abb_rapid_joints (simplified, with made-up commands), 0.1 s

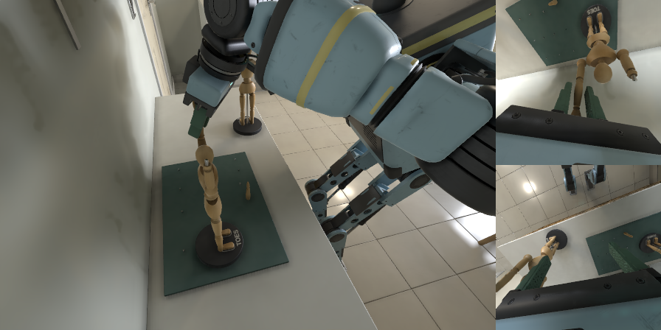R joints 122 28 -60 120 -67 115 -81, 349 -110 371, 0 0 -100, 0 100 0, 110. L joints 139 51 -91 97 -83 83 -155, 570 254 376, 38 -16 -91, 39 92 0, 26. Torso joints 420. Base. Camera 530 634 629, -9 -72 -69, -99 13 0
T_ROB_R: MoveAbsJ [122.1,28.0,-60.0,119.6,-66.6,114.9,-81.5], v10, fine, tool0;
T_ROB_R: g_MoveTo 110.0;
T_ROB_L: MoveAbsJ [138.7,50.7,-91.3,97.4,-83.3,82.6,-154.6], v10, fine, tool0;
T_ROB_L: g_MoveTo 25.6;
Set_torso [419.9];
Set_base [0.0,0.0,0.0];

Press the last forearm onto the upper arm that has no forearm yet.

T_ROB_L: MoveAbsJ [140.9,49.0,-89.5,94.0,-81.4,86.1,-155.9], v200, fine, tool0;
Set_base [0.0,0.1,0.0];
